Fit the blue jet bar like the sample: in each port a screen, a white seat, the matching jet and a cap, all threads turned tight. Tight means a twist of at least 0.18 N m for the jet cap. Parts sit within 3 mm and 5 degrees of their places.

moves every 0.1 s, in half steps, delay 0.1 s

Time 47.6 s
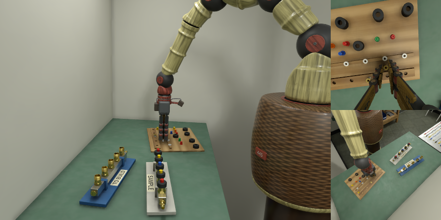C514 R500613574500600500503500400013e548456540

hold
R502496499500500500497
R502496499500500500497
R502496499500500500497
R502496499500500500497
R502496499500500500497
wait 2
R502472495
R498448490
R488426475
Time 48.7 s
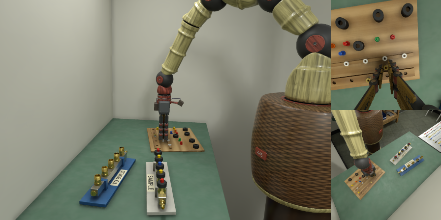C514 R500611573500600500503500400013e548455540

R480420456
R469426439
R462442423500500500500
R457458414
R453468411
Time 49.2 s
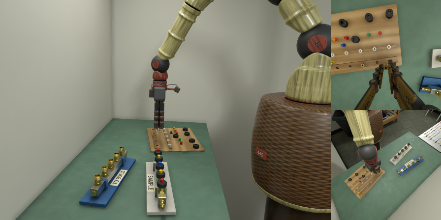C514 R492592558500600501503501400013e549440525

R454480408
R454488407
R454492407
R454494407
R452496407
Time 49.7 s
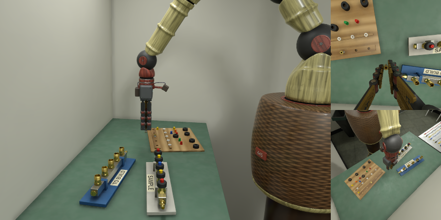C514 R479589536500600501503501400013e544439513

R452498407
R452496407
R454496407
R456498408
R458498413
